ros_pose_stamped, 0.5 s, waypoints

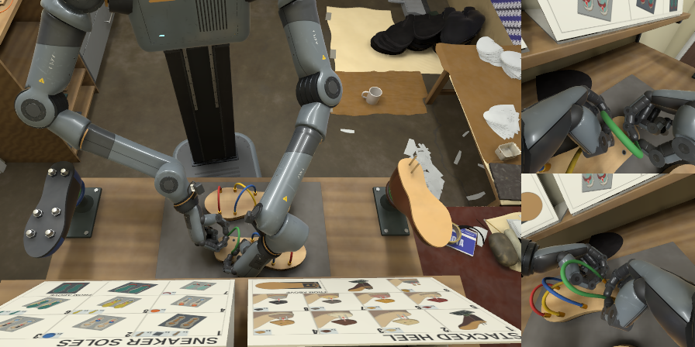R 537 3 67, 14 80 -59, 84 -41 -36, 0, tips 17 37 109, 24 51 110, 6 45 64, -14 43 56. L 588 7 57, -51 -35 -79, -79 54 28, 0, tips 16 -38 107, 24 -51 109, 6 -44 67, -13 -42 60. Base. Camera 866 6 998, -47 12 -87, 19 98 3
right_pose: {position: {x: 0.5372, y: 0.0035, z: 0.0667}, orientation: {x: -0.796, y: -0.401, z: -0.272, w: 0.363}}
right_gripper: {position: 0.0000}
right_thumb: {thumb_x: 0.0170, thumb_y: 0.0365, thumb_z: 0.1085}
right_index: {index_x: 0.0243, index_y: 0.0514, index_z: 0.1098}
right_middle: {middle_x: 0.0056, middle_y: 0.0445, middle_z: 0.0637}
right_ring: {ring_x: -0.0136, ring_y: 0.0432, ring_z: 0.0562}
left_pose: {position: {x: 0.5875, y: 0.0067, z: 0.0575}, orientation: {x: 0.478, y: -0.815, z: 0.022, w: 0.326}}
left_gripper: {position: 0.0000}
left_thumb: {thumb_x: 0.0163, thumb_y: -0.0375, thumb_z: 0.1072}
left_index: {index_x: 0.0243, index_y: -0.0511, index_z: 0.1088}
left_middle: {middle_x: 0.0056, middle_y: -0.0439, middle_z: 0.0671}
left_ring: {ring_x: -0.0134, ring_y: -0.0416, ring_z: 0.0598}
base: {forward: 0.0000, left: 0.0000, turn_left: 0.000}

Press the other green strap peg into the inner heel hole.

right_pose: {position: {x: 0.5374, y: 0.0034, z: 0.0665}, orientation: {x: -0.796, y: -0.401, z: -0.272, w: 0.364}}
right_gripper: {position: 0.0001}
right_thumb: {thumb_x: 0.0193, thumb_y: 0.0510, thumb_z: 0.1004}
right_index: {index_x: 0.0234, index_y: 0.0371, index_z: 0.0998}
right_middle: {middle_x: 0.0056, middle_y: 0.0446, middle_z: 0.0636}
right_ring: {ring_x: -0.0134, ring_y: 0.0426, ring_z: 0.0566}
left_pose: {position: {x: 0.5869, y: 0.0064, z: 0.0495}, orientation: {x: 0.483, y: -0.825, z: 0.021, w: 0.292}}
left_gripper: {position: 0.0005}
left_thumb: {thumb_x: 0.0183, thumb_y: -0.0415, thumb_z: 0.1061}
left_index: {index_x: 0.0243, index_y: -0.0470, index_z: 0.1067}
left_middle: {middle_x: 0.0056, middle_y: -0.0439, middle_z: 0.0690}
left_ring: {ring_x: -0.0134, ring_y: -0.0406, ring_z: 0.0619}
